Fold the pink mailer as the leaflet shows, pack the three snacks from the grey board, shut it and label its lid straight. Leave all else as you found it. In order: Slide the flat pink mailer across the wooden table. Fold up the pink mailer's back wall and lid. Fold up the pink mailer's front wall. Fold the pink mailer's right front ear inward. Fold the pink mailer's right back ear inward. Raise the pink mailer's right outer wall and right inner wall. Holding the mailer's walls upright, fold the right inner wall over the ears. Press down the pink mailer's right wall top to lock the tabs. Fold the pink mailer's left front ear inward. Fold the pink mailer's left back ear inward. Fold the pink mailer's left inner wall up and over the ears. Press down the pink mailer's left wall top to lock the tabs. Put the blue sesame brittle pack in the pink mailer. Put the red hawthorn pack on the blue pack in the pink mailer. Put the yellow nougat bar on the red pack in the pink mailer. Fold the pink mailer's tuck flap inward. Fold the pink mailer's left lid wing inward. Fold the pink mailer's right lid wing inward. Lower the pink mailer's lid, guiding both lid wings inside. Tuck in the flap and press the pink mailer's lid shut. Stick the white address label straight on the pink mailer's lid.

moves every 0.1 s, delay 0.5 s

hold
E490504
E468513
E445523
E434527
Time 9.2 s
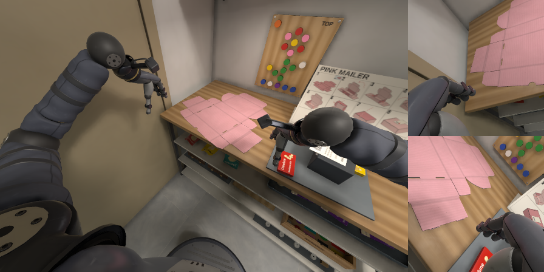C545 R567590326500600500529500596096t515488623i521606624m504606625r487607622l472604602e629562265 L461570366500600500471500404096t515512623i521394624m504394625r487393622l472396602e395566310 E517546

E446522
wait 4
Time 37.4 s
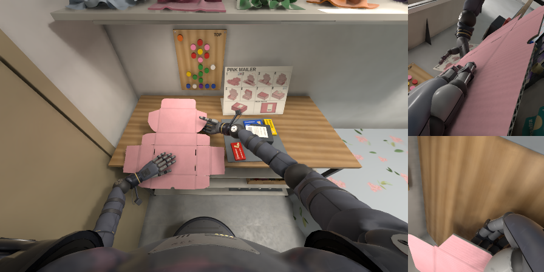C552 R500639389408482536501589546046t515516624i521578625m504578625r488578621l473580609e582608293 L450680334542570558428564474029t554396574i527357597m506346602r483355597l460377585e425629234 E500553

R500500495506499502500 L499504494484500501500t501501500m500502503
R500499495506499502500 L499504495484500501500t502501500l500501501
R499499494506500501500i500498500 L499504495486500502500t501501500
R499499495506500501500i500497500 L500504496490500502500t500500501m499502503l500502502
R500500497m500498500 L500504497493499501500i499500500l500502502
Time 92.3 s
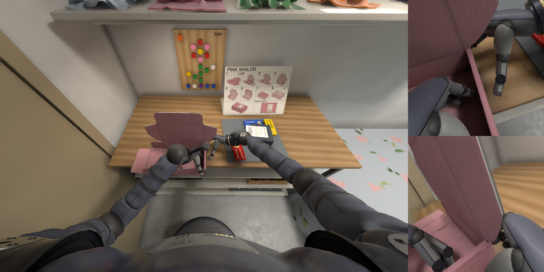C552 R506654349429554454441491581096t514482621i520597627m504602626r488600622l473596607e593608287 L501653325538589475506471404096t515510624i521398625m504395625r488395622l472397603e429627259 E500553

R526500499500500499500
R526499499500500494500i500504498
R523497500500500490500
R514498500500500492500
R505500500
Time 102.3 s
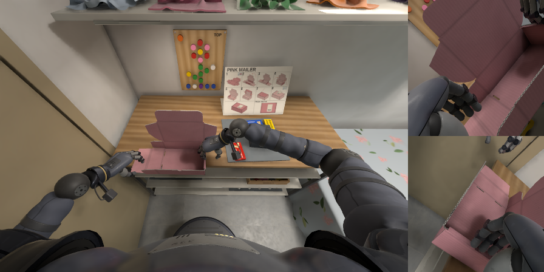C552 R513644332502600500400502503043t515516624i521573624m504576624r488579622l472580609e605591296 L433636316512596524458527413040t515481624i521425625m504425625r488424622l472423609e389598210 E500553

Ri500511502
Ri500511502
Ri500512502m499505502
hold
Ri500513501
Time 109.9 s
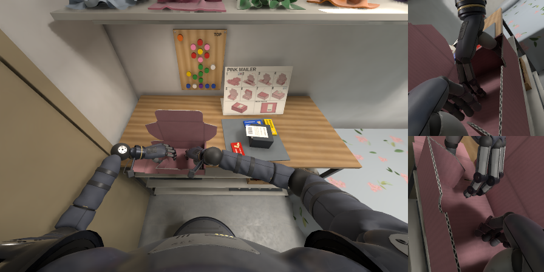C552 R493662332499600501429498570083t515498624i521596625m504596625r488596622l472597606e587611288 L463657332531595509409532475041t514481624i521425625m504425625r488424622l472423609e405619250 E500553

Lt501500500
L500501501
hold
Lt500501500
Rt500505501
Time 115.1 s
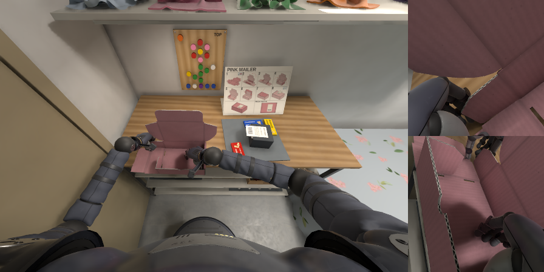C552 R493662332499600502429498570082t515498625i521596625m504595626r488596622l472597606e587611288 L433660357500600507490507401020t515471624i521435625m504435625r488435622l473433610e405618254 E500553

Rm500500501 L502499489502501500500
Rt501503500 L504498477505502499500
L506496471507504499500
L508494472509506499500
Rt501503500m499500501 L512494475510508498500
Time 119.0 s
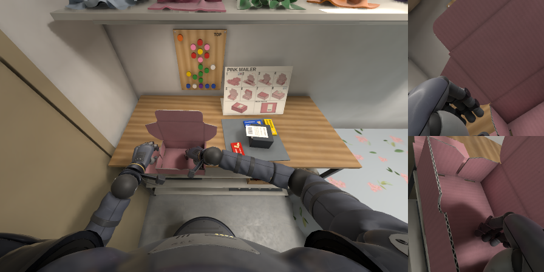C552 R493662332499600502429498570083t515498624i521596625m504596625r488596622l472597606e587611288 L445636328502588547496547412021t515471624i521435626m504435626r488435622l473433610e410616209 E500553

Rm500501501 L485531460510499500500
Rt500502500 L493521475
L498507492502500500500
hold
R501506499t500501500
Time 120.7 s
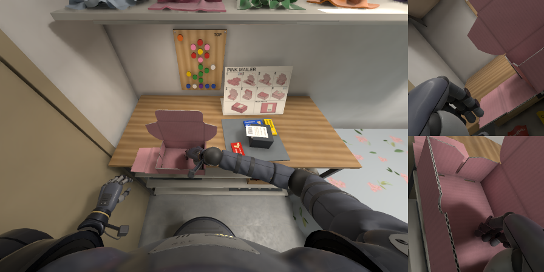C552 R493662332499600502429498570083t515498624i521596625m504596625r488596622l472597606e587611288 L423650300502583556497556417023t515472624i521434626m504434626r488434622l473432610e416596179 E500553

Lt500522492i500479490m500475491r500473490l499477483
Lt501525486i500478485m500476485r500472482l498479482
Rt499500501 Lt497518488i500482486r500479485
Lt498512491i501487489m500489492
Lt500507493m500494495l499496495
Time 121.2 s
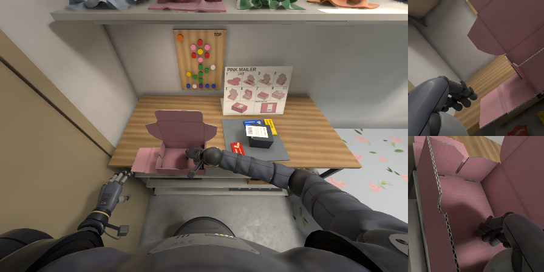C552 R493662332499600502429498570083t515498624i521596625m504596625r488596622l472597606e587611288 L423650300502583556497556417096t515509623i521394624m504397625r488397622l472397603e416596179 E500553

Li500499498
Rt500498500 L500507500502500500500
Rt500501500i500498501m500499501 L500527499507501500500m500499500
Rt500506501i500495501m500498501 L500546497512501500500
Rt500512501i500493501m500496500 L500553496514501499500
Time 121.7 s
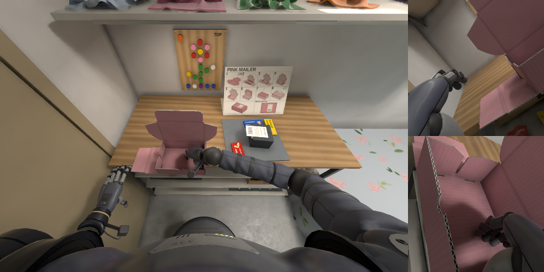C552 R493662332499600502429498570082t515498625i521596625m504596625r488596622l472597606e587611288 L423650300502583556497556417096t513535608i521371607m504372610r488369605l470376585e416596179 E500553

Rt501515501i500492501m500495500 L502553498512501499500
L503550501509501499500
Rt501511500i500497500m500497500 L503546505505501499500
Rt500506500i500499500m500499500 L503540511
Rt500502500i500502500m500500501 L502531518
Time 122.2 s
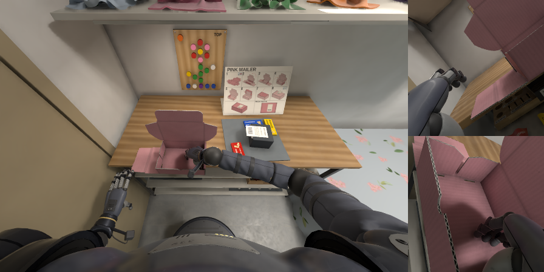C552 R493662332499600502429498570080t515499625i521591626m504596625r488596622l472597606e587611288 L423666299503573568496568427096t515536606i521370607m504369608r488369604l469375583e427607183 E500553

Rt500499500i500503500m500501501 L501515525
Rt500498499i500504499m500502500 L500501529e502510518
Rt500496499i500503499 L499492528e500506512
L499485522e496502504
Rt500496500i500502500e502499501 L498475512e493495493
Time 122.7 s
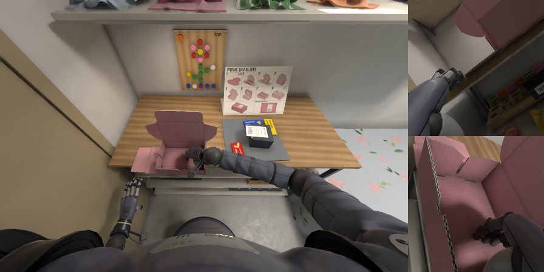C552 R493662332499600502428498570071t515505625i521589626m504593625r488596622l472597606e587611288 L425688304505566575496575434096t515536606i521370607m504369608r488369604l469375583e433620199 E500553

L498469505e492491485
Rt500495500 L500467505497500501500m500499499e490489484
L504467507495500501500e487488487
Rm501502501 L507468509493500500500
Ri500501500 L508469510491500500500i501498499
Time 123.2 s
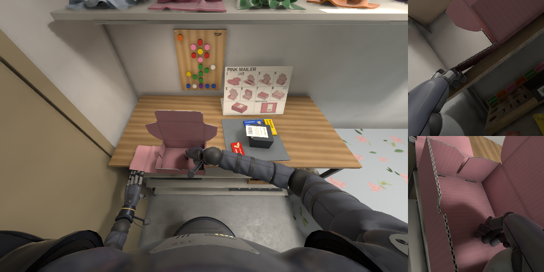C552 R493662332499600502429498570074t515504625i521593625m503593625r488596622l472597606e587610289 L425683316505567574496574433096t515536606i521370607m504370609r488369604l469375583e431622203 E500553

L511468507488502501500
Rm500501500 L514468503485503502500i501498499
L515469502484503502500
L513474502486503501500
L508485501492502501500
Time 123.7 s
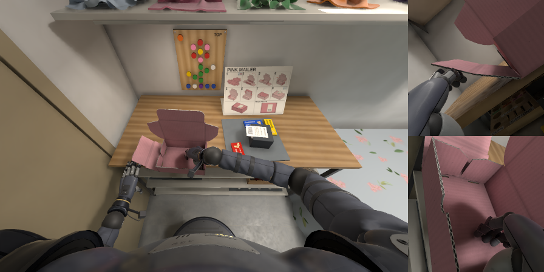C552 R493662332499600501429498570077t515503625i521595626m504594625r488596622l472597606e587610289 L427666319504575566495567425096t515536606i520371607m504369608r488369604l469375583e423616197 E500553

hold
hold
Li501500500
hold
hold
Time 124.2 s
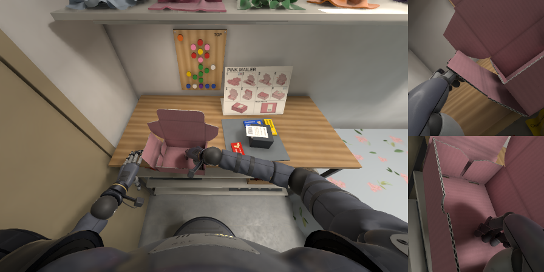C552 R493662332499600501429498570078t515502625i521595626m504594625r488596622l472597606e588610289 L433653319505588547490547412096t515536606i521370607m504369608r488369604l469375583e403607201 E500553

Rt500499500 L499501500
hold
Li500500501
hold
Li500501501
Li500501500
Li500501500e510506497
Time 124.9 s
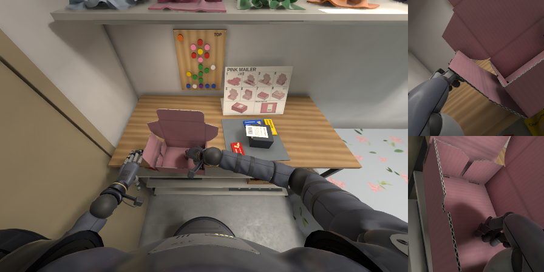C552 R493662332499600502428498570081t515499625i521595626m504595625r488596622l472597606e587610289 L433653319505588547490547412096t515536606i522370607m504369608r488369604l469375583e403607201 E500553

Le519511494
L501500501e523512493
Le524511494
Li500500499e525511495
Le526511496
Le528512497
Le531512498
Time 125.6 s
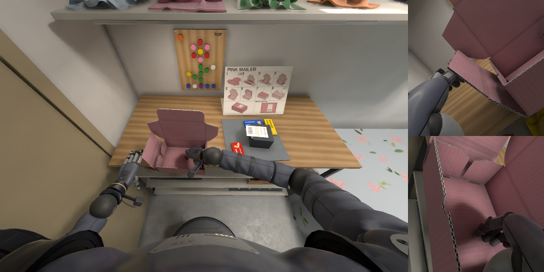C552 R493662332499600502428498570081t515499625i521595626m504595625r488596622l472597606e588610289 L433652319505588547490547412096t515536606i521371607m504369608r488369604l469375583e409610199 E500553

Le534512499
Li500499500e537512501
Le540512504
Le535510505
hold
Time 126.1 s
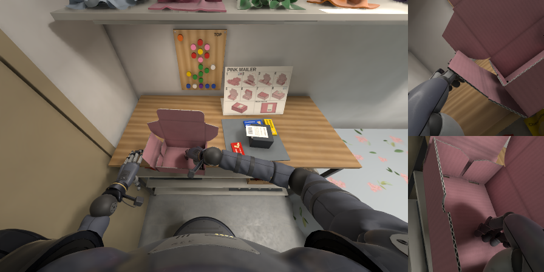C552 R493662332499600502428498570081t515499625i521595626m504595625r488596622l472597606e587610289 L433653319505588547490547412096t515536606i521371607m504369608r488369604l469375583e424616197 E500553

hold
L502495503497505501500i501500501
L504490505494510502500e466499511
Ri500499500 L505488506492512502500
L505489505491513502500
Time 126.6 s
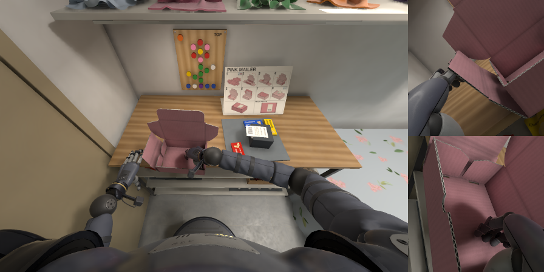C552 R493662332499600502428498570081t515499625i521595626m504595625r488596622l472597606e587610289 L433653319505588547490547412096t515536606i521370607m504369608r488369604l469375583e440621198 E500553

Rt500501500 L505489505492513503500
L506488506492512503500i501500499
Rt501500500 L506488506492512502500
L505489505493512502500
Ri500501500 L502494503495508501500
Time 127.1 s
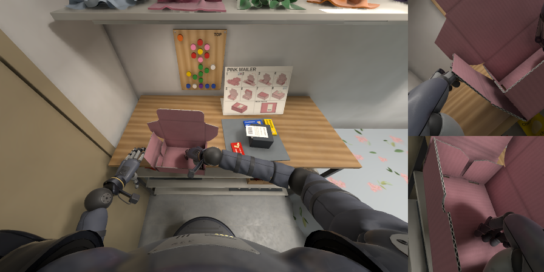C552 R493662332499600502429498570081t515499625i521595626m504595625r488596622l472597606e588610289 L435649321509592537476538411096t515536606i521370608m504369608r488369604l469375583e426621204 E500553

hold
L501500501500500500500
hold
hold
Rt500499500 L500499502500505500500t500496504i500504504m500505504r500504504l501504505
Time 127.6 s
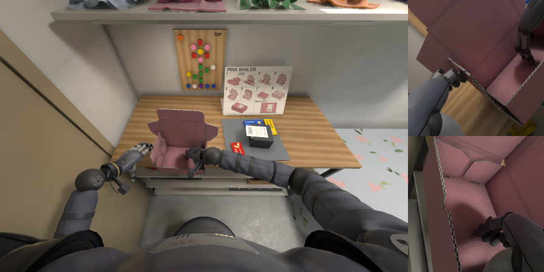C552 R493662332499600502428498570081t515499625i521594626m504595625r488596622l472597606e588610289 L437643322511597522455525414096t515536606i521371607m504369608r488369604l469375583e412620216 E500553

L500497504500510500500t500489509i500512510m500512510r500512510l503511511
L499497505500513500500t500488510m500512510r500512510l502511511
L498497506500513500500t500490507i500513509m500512509r500513509l501510510
L499497506500513500500t500493504i501513508m500513508r500513508l500510508
L499497506500513500500i501512507m500513507r500513507l500510508
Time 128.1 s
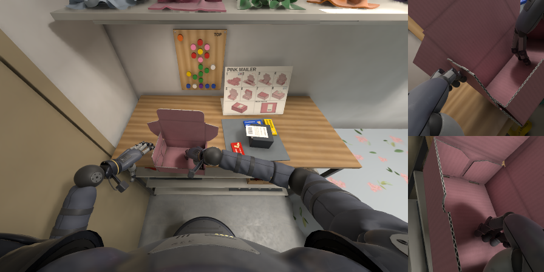C552 R493662332499600502428498570081t515499625i521595626m504595625r488596622l472597606e587610289 L438643323511597521454524414096t515536606i521371607m504369608r488369604l469375584e410620217 E500553

L499497506500513500500t500496502i501511506m500512505r500512504l501510507
L500497506500513500500t500496502i501511503m500512502r500512502l501509506e490496519
L501497506499513500500t500494504i501510502m500511501r500512500l501508504e492497519
L501497507500513500500t500492504i501510500m500512500r500513500l500509504
L500496507500513500500t500490504i501512500m500512500r500512500l500502501
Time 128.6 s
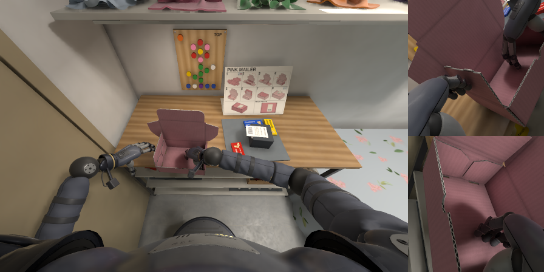C552 R493662332499600502428498570081t515499625i521595626m504595625r488596622l472597606e588610289 L437641325516597518436524427096t515522617i520388621m504388622r488388618l471391599e400615225 E500553

L501497507500512499500t500487503i500512500m500512500r500506500l500503501
L502499507502511496500i500505500m500505500r500506500l500508502
L502502506503510494500t500486501i500504500m500504500
L502502506504510492500t500488500
L502502506504510491500t500490500
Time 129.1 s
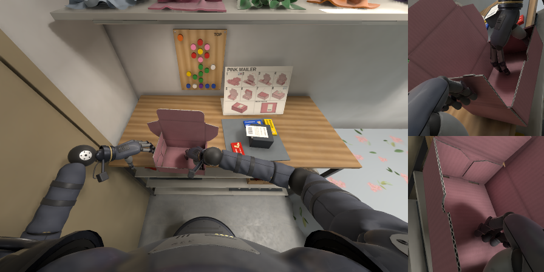C552 R493662332499600502428498570081t515499625i521595626m504595625r488596622l472597606e588610289 L437639328520597514420524445093t515514622i521406625m504406625r488407621l472405607e395613236 E500553

L502503506503509491500t500499500i500501500m500502500
L503503506503509492500t500490500i500506500m500504499
L503503506503510492500t501479498i500511499m500507499
L503503506502510491500t501477498i500510499m500506499
L504503506502509491500t500505499i500493500m500496500
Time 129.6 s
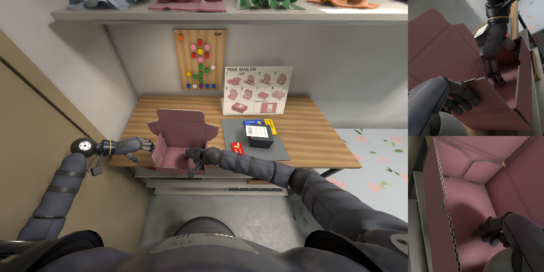C552 R493662332499600502429498570081t515499625i521595626m504595625r488596622l472597606e588610289 L438639331532594514414535464063t515495625i521417625m504415625r488415621l472413609e397614243 E500553

L504504505502509491500t499514501m500493501
L505503505501510491500t499515501m500491501
L505503505501510491500m500497500
L506503505501509491500i501494500
L506503505500509491500i501494500m500502500
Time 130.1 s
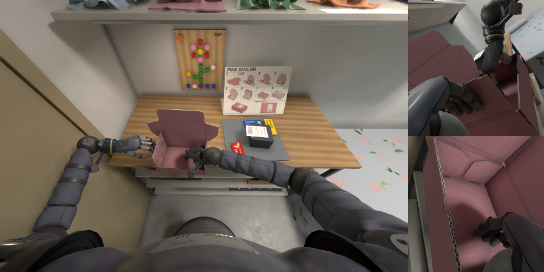C552 R493662332499600502429498570081t515499625i521595626m504595625r488596622l472597606e588610289 L440640334549586511416551481034t516474623i521428625m504423624r488415621l472413609e401616251 E500553

L506502505500510491500i501493500
L507502504500509492500
L512504502499506498500i500493501
L518506501499504503500
L520507500500503505500
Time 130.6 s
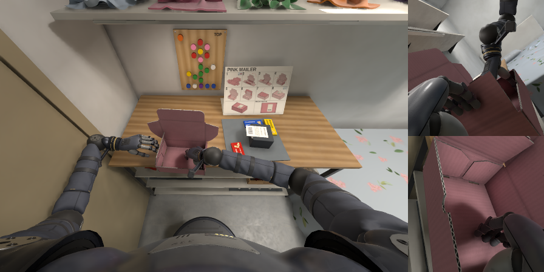C552 R493662332499600502429498570081t515499625i521595626m504595625r488596622l472597606e588610289 L443641336565576503424565497057t515490624i521420625m504415625r488415621l472413609e406616263 E500553

L519506499501502506500
L516506499501501511500i500502500m500498501
L511506499501500516500i500504500m500497501
L508506500501500518500
L508505500501500518500t500495500i500498500m500501500r500504500l500504500
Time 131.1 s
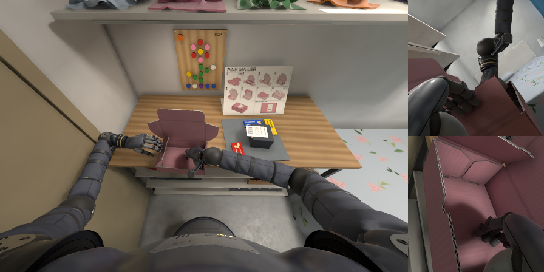C552 R493662332499600502429498570081t515499625i521595626m504595625r488596622l472597606e588610289 L449643337570572494429570506060t515490624i521413626m504418625r488415621l472413609e410616270 E500553

L508505500502500518500t500492500i500498500m500503500
L508507500502500519500
L507508500502500518500i500501500
L507509500501500518500
L507509500501500518500t500492500m500501500
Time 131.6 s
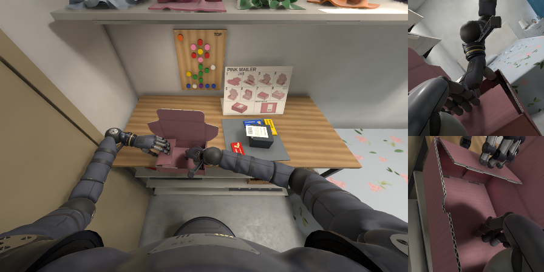C552 R493662332499600501429498570081t515499625i521595626m504595625r488596622l472597606e588610289 L455646337550587495414550509060t515491624i521415626m504416625r488415621l472413609e408616268 E500553

L506509500501500516500t501491499
L504507500501500510500
L503504500t501493499
Lt500495500i500499500m500499500
Lt500496500i500498499
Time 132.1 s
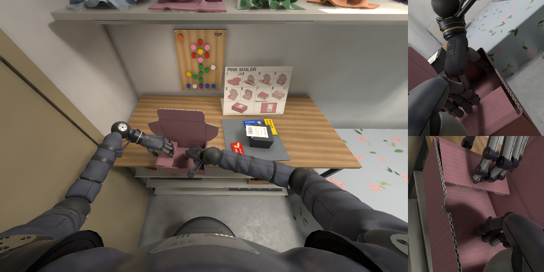C552 R493662332499600501429498570081t514499625i521595626m504595625r488596622l472597606e588610289 L456650337517599499402517510058t515489625i521414626m504419625r488419621l472417609e406614269 E500553

L502503500499500500500t500494500i500499499
L501507500500500506500t501483499i499505500m500502500
L500511500501500512500t501481498i499506500m500503500
L500513500501500513500t501479498i500508500m500505500r500502500l500502500
L500513500500500510500t501480497i500507499m500507499r500504500l500503500
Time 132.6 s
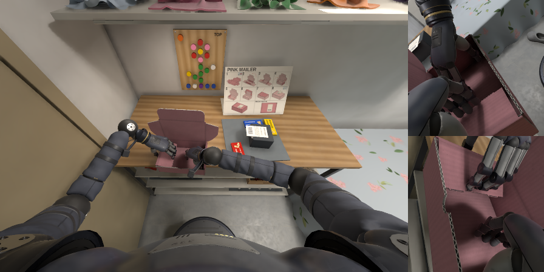C552 R493662332499600501429499570081t514499625i521595626m504595625r488596622l472597606e588610289 L457652337505600500401504510058t515490624i521414626m504420625r488419621l472417609e406613270 E500553

L500511500499500503500t502480496i500508499m500509499r500505500l500505500
Rt501503500i500499500 L499509500499500497500t502481496i500508499m500510499r500506500l500505500
L497508501499500492500t502480496i500507499m500509499l500505500
L497506501499500489500t502479496i500506500m500508499r500505500l500504500
L496504500498500486500t501479495i500506500m500508499r500504500l500504500
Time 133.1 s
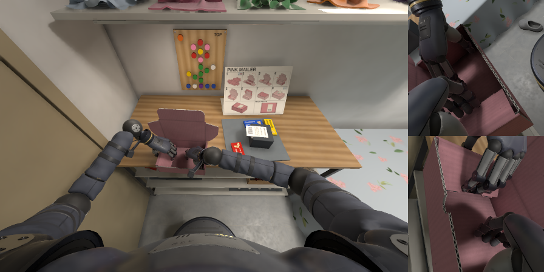C552 R493662332499600501429499570082t514498624i521595626m504595625r488596622l472597606e588610289 L456655337489599502401489509046t515482624i521420625m504422624r488420621l472418609e406613271 E500553

Rt501503501 L496504500498500484500t501478494i500507499m500508498r500505500l500504500
Rt501502501 L496504501498500484500t502478493i500508498m500509498r500504500l500504500
L497504501498500485500t502479494i500508498m500509498r500504500l500504500
L498504500498500489500t502480494i500509498m501510498
Ri500501500 L498503500499500492500t502480493i500510497m501512496r500503500l501502500
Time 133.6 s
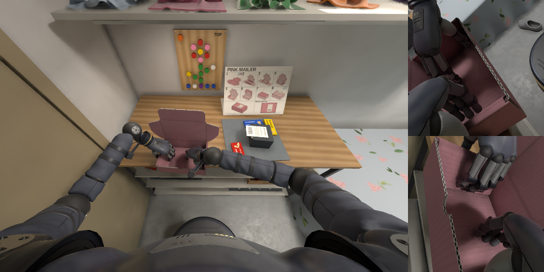C552 R493662332499600501429498570083t514497624i521594626m504595625r488596622l472597606e588610289 L454658337498600501400498509029t516474623i521429624m504430624r488427621l472425609e406614269 E500553

L499504500t502480493i499511497r500504499
L499504500m500513495r500505499
Rt501503500i500499500
Rt501505500i500498500
Rm500499500
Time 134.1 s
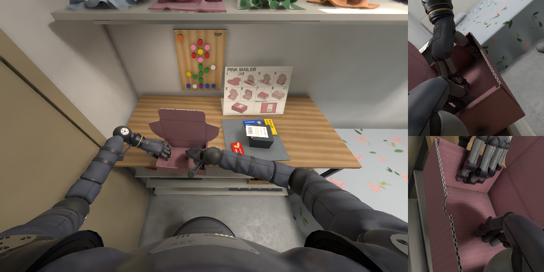C552 R493662332499600501429499570083t514497624i521594626m503595625r488596622l472597606e588610289 L452658337521598498403521509018t515466622i521433624m504433625r488432622l472431609e406614268 E500553

Rt501504501m500500501
Rt501503501
Ri500501500
Rt501502500
hold
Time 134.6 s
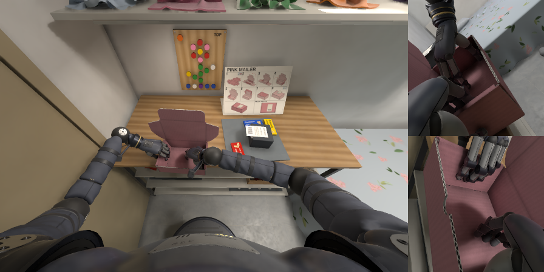C552 R493662332499600501428498570082t514498624i521594626m504595625r488596622l472597606e587610289 L451658337523597498403523510017t515465622i520433624m504433625r488433622l473432609e406614268 E500553

Lt498499502i501506500m500507500r500507500l500508500
Lt500489500i501508500m500510498r500511497l501512498
Rt501502501 Ll501511498
Ri500501500 Lt501484497i501506499m500508497r500507497l502511497
Lt501484497i501504499m500507498r500506498l502511497
Rt501501500 Li501504500
Rt501502500i500499500 Lt501485498m500506499r500505499l503510497
Rt501505501i500498500m500499500 Li500505500
Rt501504501 Lm501507499
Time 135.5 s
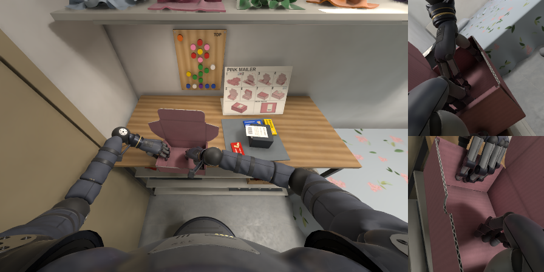C552 R492662332499600502428498570082t514498624i521594626m504595625r488596622l472597606e587610289 L451658337523597498403524510019t514469625i521435626m503435626r487436622l472438609e405614268 E500553

Rt501503501
Ri500501500m500499500
Rt501502500
hold
Rt501504500i500499500 Lt502481494i498506499m500505498r501507500
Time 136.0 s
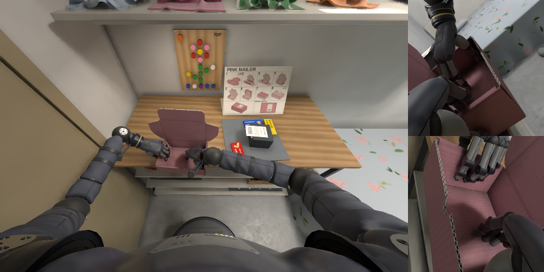C552 R493662332499600501428498570081t514498624i521594626m504596625r488596622l472597606e587610289 L451658337523597498403523511019t514470627i523436627m503436627r486437622l472440609e405614268 E500553

Rt501503500 Lt503473491i498513496m501513495r502512495l503510496
Ri500499500
Rt501502501i500501500
Lt503472491m501511495l503509497
Rt501501501 Li500510497
hold
Rt501502500
Rt501504500i500499500
Rt501506500i500498500 L496506501499498499500
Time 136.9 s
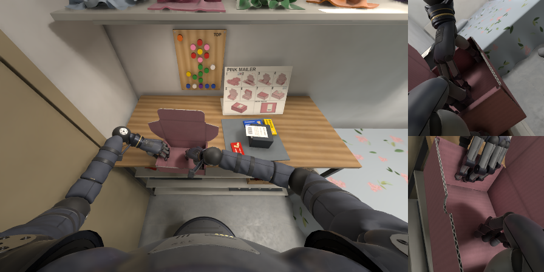C552 R492662332499600501428498570082t514498624i521594626m504596625r488596622l472597606e587610289 L452658337523597498403523511018t514470627i521438626m504438627r487439621l473441608e405614268 E500553

Rt501505501i500499500
Rt501503501
Ri500501500
Rt501502500
Rt501501500i500501500 Lt501481494i499506499m500506499r501509498l503510496
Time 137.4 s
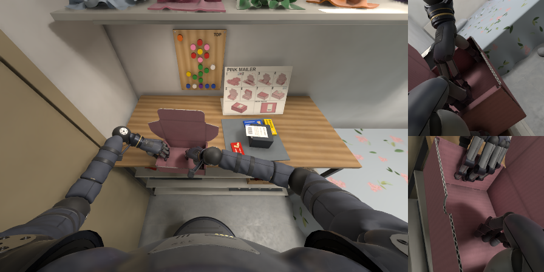C552 R493662332499600501428498570082t514498624i521594626m504596625r488596622l472597606e587610289 L452658337523597498403523511016t515470627i522439626m504439626r487440621l473441608e406614268 E500553

Lt503470489i498513496m500512494r501512495
Ri500501500
hold
Li499510496r502510495
Lt504470489
hold
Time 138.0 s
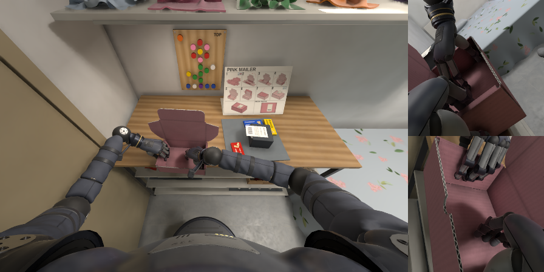C552 R493662332499600501428498570082t514498624i521594626m504596625r488596622l472597606e587610289 L452658337523597498403523511016t515470626i522439626m504439626r487440621l473442608e406614268 E500553

Rm501500500
hold
Rt501501500
hold
hold
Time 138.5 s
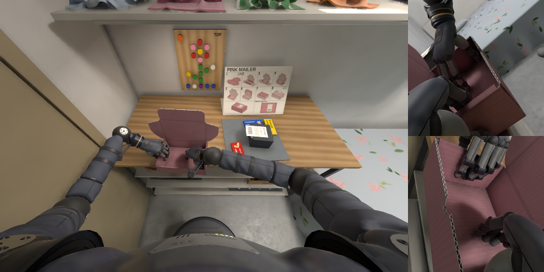C552 R493662332499600501428498570082t514498624i521595626m504595625r488596622l472597606e587610289 L451658337523597498403523511011t515469626i521443625m504443624r487443620l473444607e406614268 E500553

hold
hold
R502500503500501500500 Lt501487497i499500500m500499501r500496502l499496502
R504496506500502500500 Lt502475492i499506498m500502500r500498502l499497502
R505496508500503500500 Lt504465485i499513495m500506498r500499501
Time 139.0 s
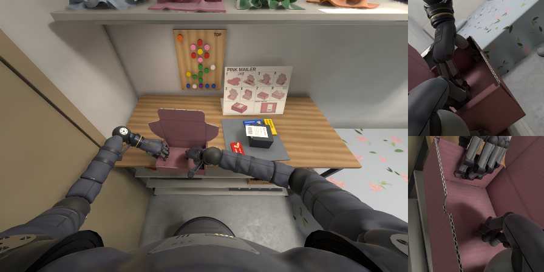C552 R493662332499600501429498570083t514498624i521595626m504595625r488596622l472597606e587610289 L451658337523597498403523511010t515468626i521443625m504443624r487444619l473444607e406614268 E500553

R505498507t501499500m499500500 Lt503465483i499519492m501510495r501504499l500501500
R506501508 L503504502t503466484m501511495r501505498l501503499
R507501510 L507503505499498499500
R511500514500499501500 L512502511500497499500t503470486r500504499l500501500
R516499519500497501500 L516501515500497500500i500518493
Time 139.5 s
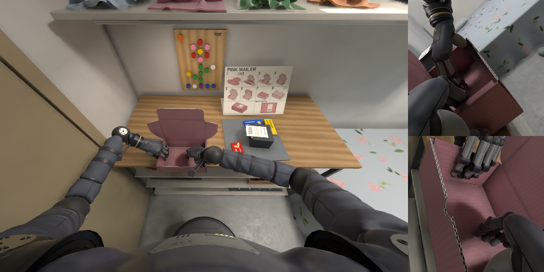C552 R494661333499600501430499572082t514498624i521595626m505595625r488596622l472597606e588609289 L451658337523597498403523510009t515465625i521440625m504441625r487441621l472440609e406614268 E500553

R520500524500496500500 L520501518500496500500
R521500527500496500500 L522502520500495499500
R522500528500496500500 L522502521500495499500r501505498
R522500527500496500500 L522502521500496500500
R520501525500496500500 L521502520500496500500
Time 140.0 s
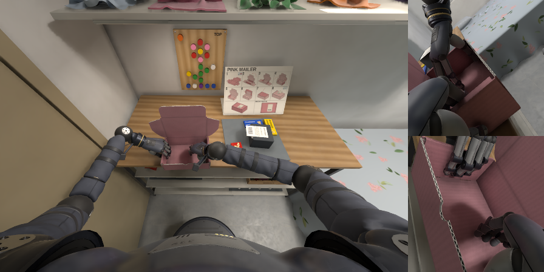C552 R500661340499600501429498571083t515498624i521595626m504595625r488596622l472597606e592606291 L456659341523597498403523507004t515461624i519442625m504443624r488443621l473442609e409615271 E500553

R517500522500497500500 L518501517500496500500
R513500516500498500500 L513502512500497500500
R508500510 L508502508500498499500
R504500505501499500500t500500501 L504502504
Lt503472487i502518492
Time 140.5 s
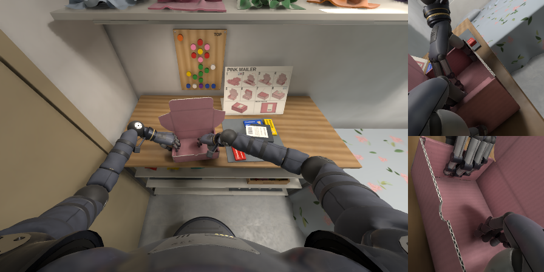C552 R511661354499600501424498565083t515498624i521595626m504595625r488596622l472597606e596599295 L467659352524597500403524500004t515461624i518442625m504443624r488444621l473442609e418615279 E500553

hold
hold
Rt500500499
Lt501471487i498517493r500504498
R500500499
